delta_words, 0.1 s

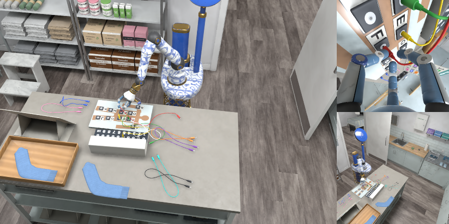R -326 1727 1497, -57 71 -42, -58 -71 -41, 20, tips 0 -18 147, 16 9 146, -16 9 146. Base. Camera 1796, 1 76 65, 100 -1 0

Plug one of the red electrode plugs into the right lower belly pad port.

R close 8t500505500i496498500m504498500 B500500500
